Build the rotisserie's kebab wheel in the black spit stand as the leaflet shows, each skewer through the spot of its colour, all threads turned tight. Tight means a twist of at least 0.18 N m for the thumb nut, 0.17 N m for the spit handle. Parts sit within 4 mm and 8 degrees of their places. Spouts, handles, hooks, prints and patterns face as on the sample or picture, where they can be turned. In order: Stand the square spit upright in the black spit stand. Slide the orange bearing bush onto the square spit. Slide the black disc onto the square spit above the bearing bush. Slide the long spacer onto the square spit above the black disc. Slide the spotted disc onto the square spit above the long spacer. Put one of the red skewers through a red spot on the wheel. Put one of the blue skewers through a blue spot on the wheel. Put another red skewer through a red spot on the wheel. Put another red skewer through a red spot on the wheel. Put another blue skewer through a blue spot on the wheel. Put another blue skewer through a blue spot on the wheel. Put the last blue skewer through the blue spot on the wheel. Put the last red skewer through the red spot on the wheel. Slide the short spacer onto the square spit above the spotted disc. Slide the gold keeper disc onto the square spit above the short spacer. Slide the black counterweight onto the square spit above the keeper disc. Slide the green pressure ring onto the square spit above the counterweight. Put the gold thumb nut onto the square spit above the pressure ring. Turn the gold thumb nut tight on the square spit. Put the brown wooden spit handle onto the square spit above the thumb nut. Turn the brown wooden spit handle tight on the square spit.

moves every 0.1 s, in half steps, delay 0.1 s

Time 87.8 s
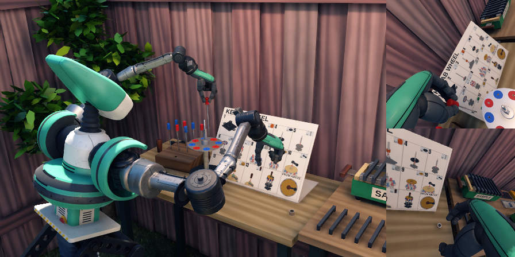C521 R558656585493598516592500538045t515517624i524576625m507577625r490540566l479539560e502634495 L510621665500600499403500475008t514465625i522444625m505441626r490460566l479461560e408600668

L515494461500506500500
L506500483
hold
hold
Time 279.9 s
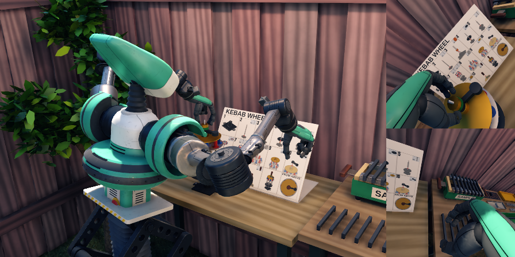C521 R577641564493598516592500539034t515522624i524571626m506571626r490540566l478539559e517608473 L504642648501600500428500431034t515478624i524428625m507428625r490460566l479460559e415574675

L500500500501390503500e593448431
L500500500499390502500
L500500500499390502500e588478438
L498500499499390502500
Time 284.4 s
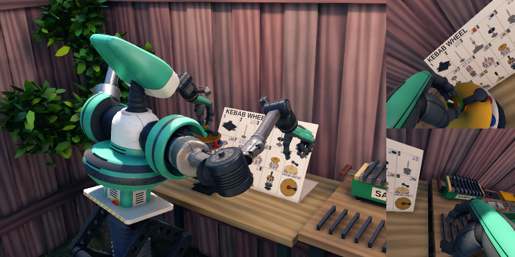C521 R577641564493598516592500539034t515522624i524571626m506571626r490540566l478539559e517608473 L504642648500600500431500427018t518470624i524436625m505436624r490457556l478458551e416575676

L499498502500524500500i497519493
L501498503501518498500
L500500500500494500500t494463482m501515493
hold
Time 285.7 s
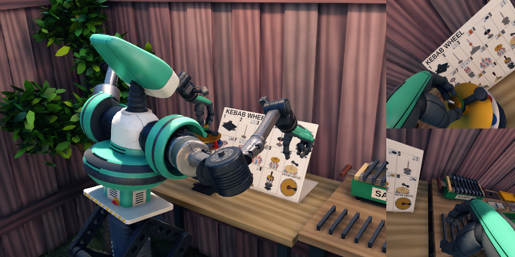C521 R577641564493598516592500539034t515522624i524571626m506571626r490540566l478539559e517608473 L504642648501600500436501423024t519473624i524434625m506434624r490457556l478458551e419574675

L500500500500496500500t499507499i500493500m500493500r500502502l500501502
Lt497508499r500501504l501503503
Lt497506500m500496501r501503505l501502505
Lt497496501i500504501m500503501r500501508l501501507
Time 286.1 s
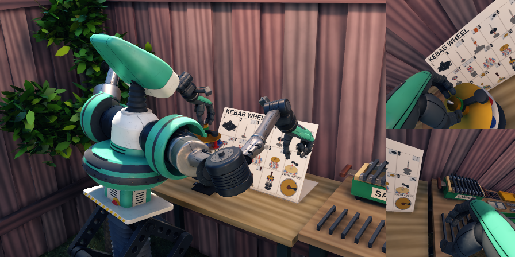C521 R577641564493598516592500539034t515522624i524571626m506571626r490540566l478539559e517608473 L505642648501600500439501421037t517480624i524428625m506428625r490459559l478460553e420573675

L498498499500502500500t498495501i500504501e497496497
L498498499499504502500t499494500i500505500m500505500e494496498
L498498499499506502500t500494500i500507500m500505500l500500501
L500500500500506500500t500495500i500507500m500505500
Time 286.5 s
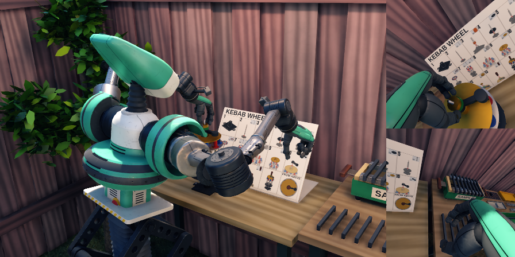C521 R577641564493598516592500539034t515522624i524571626m506571626r490540566l478539559e517608473 L504642648500600500437500422028t515475625i524432626m506432625r490460565l479461560e419573674

L500500500500508500500t500495500i500506500m500505500
L500500500500510500500t500494499i499504499m500503499
L500500500500516500500t502478493i498510496m500509496r500500498l500500498
L500500500500524500500t504464484i497518493m499516492r500500497l501500497
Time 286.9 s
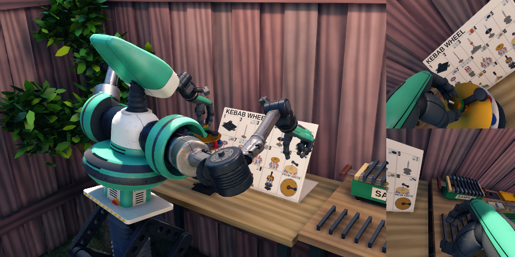C521 R577641564493598516592500539034t515522624i524571626m506571626r490540566l478539559e517608473 L504642648500600500432500426022t515473625i524436626m506435626r490460566l479461560e417574676

L500500500500532500500t504459480i497521491m499518491
L500498500501536498500t503459480i496522491m499519491r500500497l501499497
L500498500501538498500t501460480i496523491r500500497
L500498500500534500500t499461480l501500498e471520514
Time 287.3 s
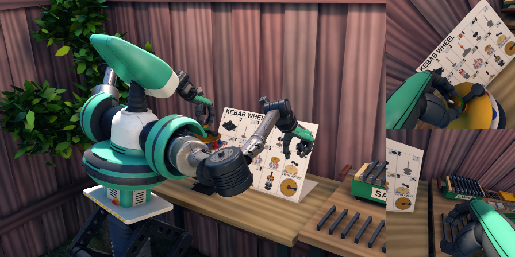C521 R577641564493598516592500539034t515522624i524571626m506571626r490540566l478539559e517608473 L504642648500600501418500443018t520470624i522436626m506437625r490460562l479460556e412579680

L500498500500526500500t497461480r500499497l500500498
L501498498500518500500
L501498498498514499500t493461481i497524490r500499497l500500498
L500500500500498500500
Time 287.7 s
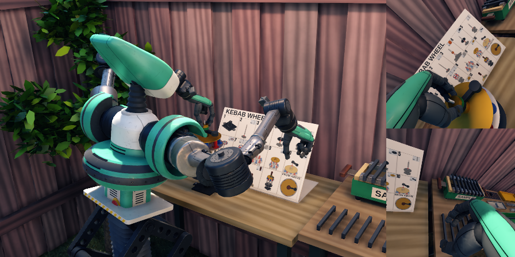C521 R577641564493598516592500539034t515522624i524571626m506571626r490540566l478539559e517609473 L504642648500600501409500458018t523470624i524436626m505438625r490459559l479460554e408582681

Lt492461480r500499498l500499498
hold
hold
hold
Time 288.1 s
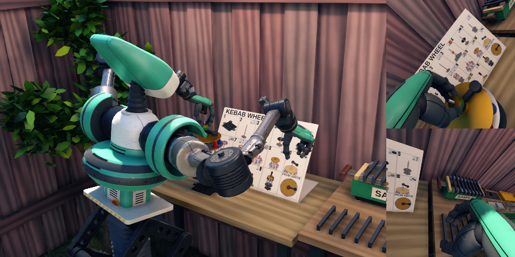C521 R577641564493598516592500539034t515522624i524571626m506571626r490540566l478539559e517609473 L504642648500600501410501455018t521470624i526437626m506438625r490458556l478459552e409581681

L501498498500492500500t498470488i496517494m500513494r500499499l500499499
L503498497498482499500t497489497i499506498m500504498r500499500l500499500
L503498497498478499500t500501500i500499500m500499500r500501500l500500501
L501498496500478500500t500501500m500499500r500501501l500501501
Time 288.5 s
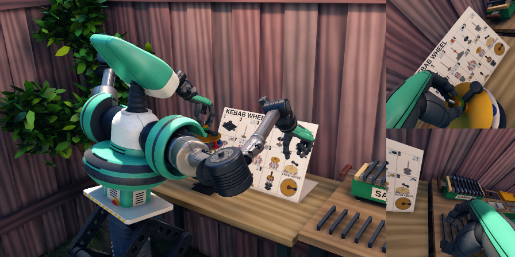C521 R577641564493598516592500539034t515522624i524571626m506571626r490540566l478539559e517609473 L504642648500600500415500448020t521472625i525436626m506437625r490457556l478458551e412580680

L501498498500484500500t501501500i500498500m500498500
Lt501501500i500498500m500498500
Lt500505500i500494500m500495500r500500501l501500501
L500500500t497507500i499492500m500490500r500500503l500500503
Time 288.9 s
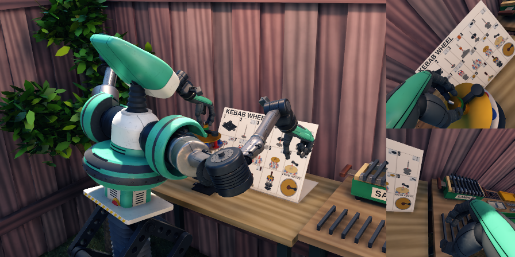C521 R577641564493598516592500539034t515522624i524571626m506571626r490540566l478539559e517609473 L505642648500600500420500440025t521474625i525434626m506434625r490458557l478459552e413578679

Lt495506500m500493500r500501504l501501503
Lt495503500r500503504
Li499499500r500501505l501502503
L500502500t498500500m501500500r500500504
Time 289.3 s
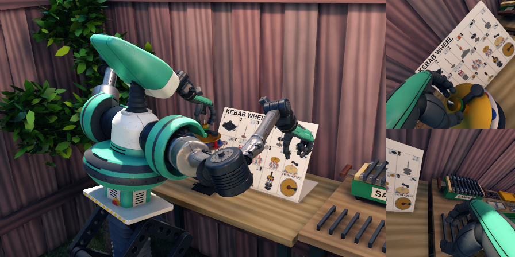C521 R577641564493598516592500539034t515522624i524571626m506571626r490540566l478539559e517609473 L505642648500600500420500440038t516480625i524427626m506427625r490460561l479460555e413578679

Lr500499503l501501503
hold
Lr500500501l500500501
Ll500499501
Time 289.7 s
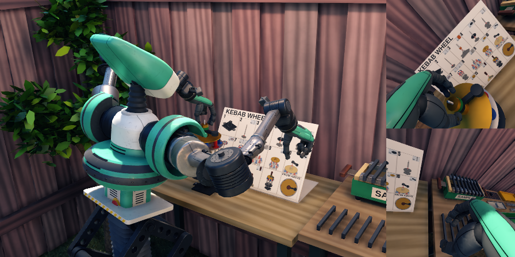C521 R577641564493598516592500539034t515522624i524571626m506571626r490540566l478539559e517609473 L505642648500600500420500440039t515480625i524426626m507427625r491460565l479462559e413578679

L500498500t500505500i500495500m500495500
Lt500506500i500494500m500494500
L500496500
hold
L498484499
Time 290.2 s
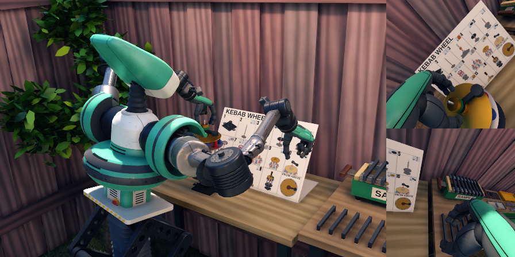C521 R577641564493598516592500539034t515522624i524571626m506571626r490540566l478539559e517609473 L505642648500600500420500440050t515486625i524421626m507421625r491460566l479461559e413578679

L497464501e488488491
L490456515
L475470542
L461498568
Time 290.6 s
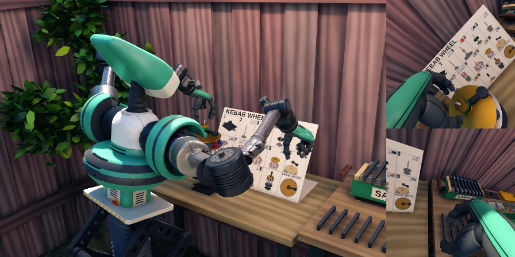C521 R577641564493598516592500539034t515522624i524571626m506571626r490540566l478539559e517608473 L503635651500600500420500440050t515486625i524421626m507421625r491460566l479461559e408578679

L451524588e422556525
L447542593
L446550590502502501500e420588523
L446556589
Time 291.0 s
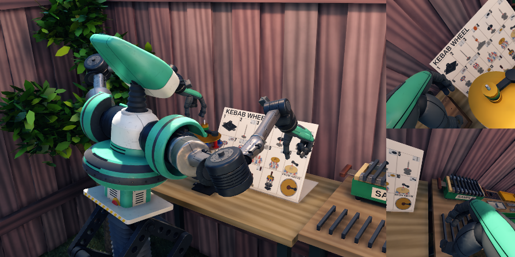C521 R577641564493598516592500539034t515522624i524571626m506571626r490540566l478539559e517608473 L492642670501600500419501441050t515486625i524421626m507421625r491460566l479461559e391593684

L448558591
L448556591
L446556590
L446556589
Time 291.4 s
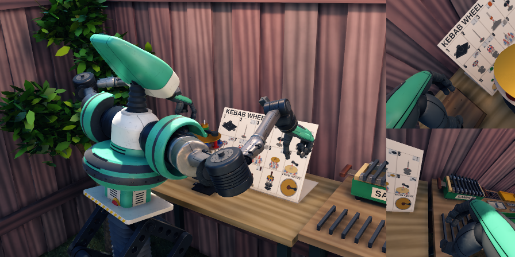C521 R577641564493598516592500539034t515522624i524571626m506571626r490540566l478539559e517608473 L481654688501600500419501441050t515486625i524421626m507421625r491460566l479461559e376611683

L448556589
L449554587500502500500
L449554587
L448556589
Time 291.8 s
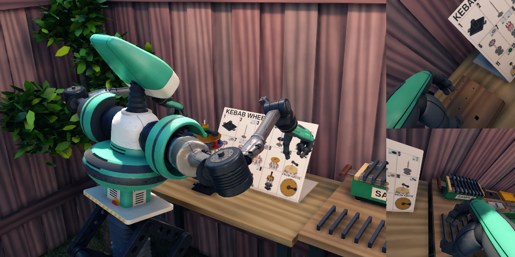C521 R577641564493598516592500539034t515522624i524571626m506571626r490540566l478539559e517608473 L471665707501600500418501442050t515486625i524421626m507421625r491460566l479461559e367621678

L448556589502500501500
L446554589
L447554587
L449554587500502500500
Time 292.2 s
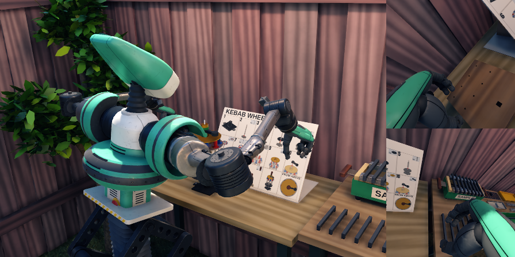C521 R577641564493598516592500539034t515522624i524571626m506571626r490540566l478539559e517608473 L460677725501600500418501442050t515486625i524421626m507421625r491460566l479461559e363624675

L449554587
L449554587
L450554586
L460550570
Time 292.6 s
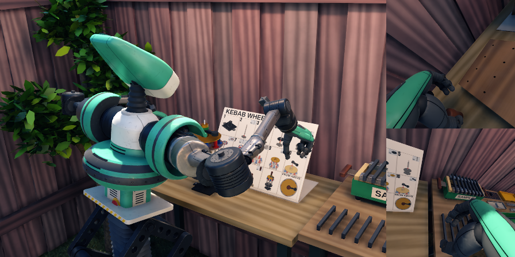C521 R577641564493598516592500539034t515522624i524571626m506571626r490540566l478539559e517608473 L450689744501600499418500443050t515486625i524421626m507421625r491460566l479461559e366623678

L474544546
L487532523
hold
L499504502502500501500
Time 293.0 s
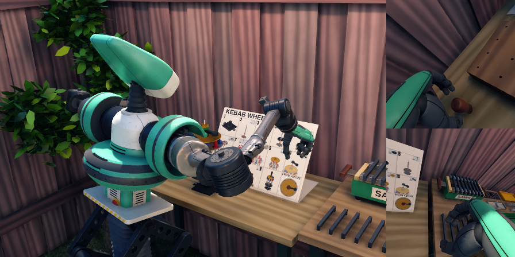C521 R577641564493598516592500539034t515522624i524571626m506571626r490540566l478539559e517608473 L446696750501600500418500443050t515486625i524421626m507421625r491460566l479461559e370622680

L501498498
hold
hold
L500514500t500493500i500505500m500505500
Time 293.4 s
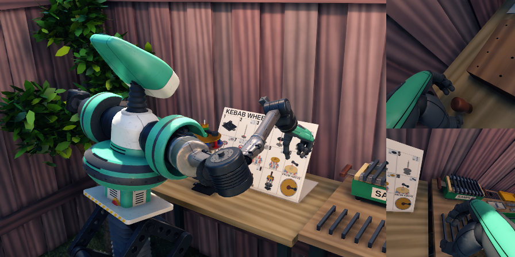C521 R577641564493598516592500539034t515522624i524571626m506571626r490540566l478539559e517608473 L446696750500600500418500443050t515486625i524421626m507421625r491460566l479461559e370622680

L500530500
L500536500t500493500i500506500m500505500
L502530501t500495500i500506500m500505500
L500518500t500495500i500506500m500505500
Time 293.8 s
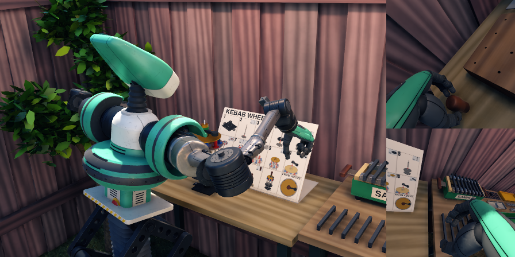C521 R577641564493598516592500539034t515522624i524571626m506571626r490540566l478539559e517608473 L446702750500600500418500443036t515478625i524427626m507427625r491460566l479461559e372622681

Lt500495500i500507500m500505500
Lt500495500i500507500m500505500
Lt500500499i500502500m500505500
Lt500495499i500503499m500501500
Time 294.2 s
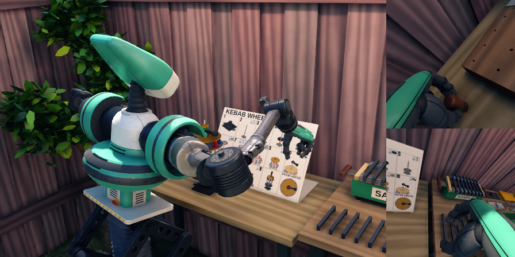C521 R577641564493598516592500539034t515522624i524571626m506571626r490540566l478539559e517608473 L446703750500600500418500443029t515476625i524433626m507432626r491460566l479461559e372622682

Lt501489497i499505498m500502498r499500499l500500499
Lt501483496i499507498m499504498r500500497l500500497
Lt501483496i499508498m499506498r500500497
Lt501485496r500500497
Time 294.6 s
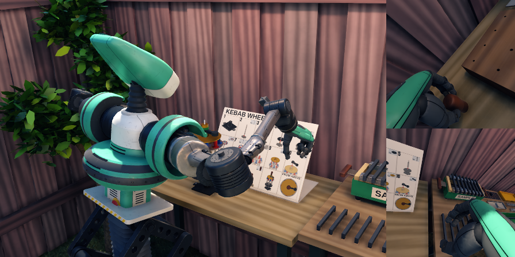C521 R577641564493598516592500539034t515522624i524571626m506571626r490540566l478539559e517608473 L446703750500600500418500443026t515474624i524433626m506432625r490460563l479461557e372622682

Lr500500497l501499498
Ll501499498
L501496498t502486497i498509498r500500497l501499498
L505474493l500500498
L511450483r500499497l500500498
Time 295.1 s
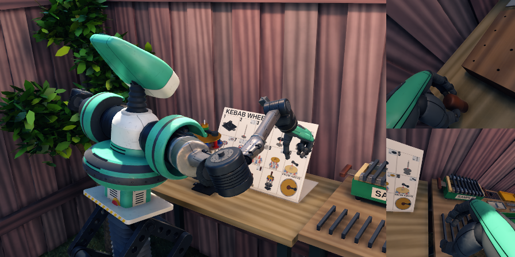C521 R577641564493598516592500539034t515522624i524571626m506571626r490540566l478539559e517609473 L446702750500600500418500443026t515474624i524433626m506432625r490460560l479460554e371622681

L525436458
L537434431l500499498
L546432419
L547432417t502485496r499499499
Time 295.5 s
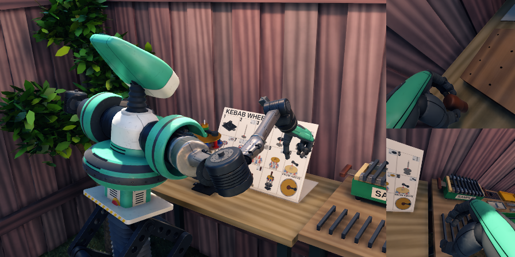C521 R577641564493598516592500539034t515522624i524571626m506571626r490540566l478539559e517608473 L452689739500600501418501443026t515474624i524433626m506432625r491459557l479459552e365624677

L549432418
L550432416
L550432416r500499499l500499499
L548432416
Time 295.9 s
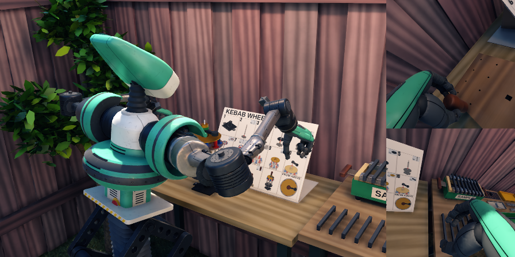C521 R577641564493598516592500539034t515522624i524571626m506571626r490540566l478539559e517608473 L462675722500600501418501443026t515474624i524433626m506432625r490458557l478459551e364623676

L549432418
L549432418
L550432416
L550432416
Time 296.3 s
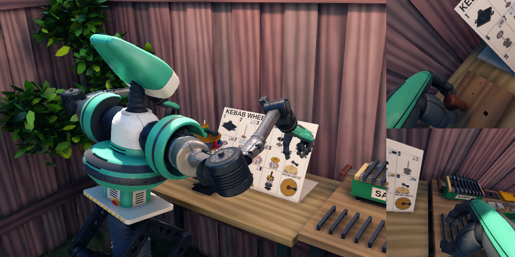C521 R577641564493598516592500539034t515522624i524571626m506571626r490540566l478539559e517608473 L472661705500600501418501443026t515474624i524433626m506432625r490458556l478458550e368619679

L550432416
L550432416
L548432416e557450524
L548432416e561438519
